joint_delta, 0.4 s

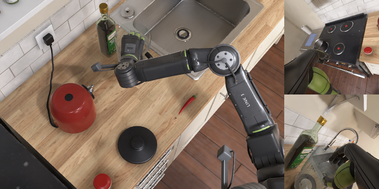R joints -38 125 17 79 -120 91 -70, 440 -674 209, -8 -46 -89, -13 -88 46, 41, tips 15 19 124, 21 75 126, 4 75 125, -12 76 122, -27 78 109. L joints 144 7 -81 81 105 -103 76, 358 -51 446, 0 0 -100, -100 0 0, 96, tips 15 12 123, 21 -106 124, 4 -106 125, -13 -107 122, -28 -104 102. Torso joints 429. Camera 458 67 1287, -4 -45 -89, -100 7 1

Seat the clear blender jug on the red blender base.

R493502501506502502511499t500500500i500500500m500500500r500500500l500500500
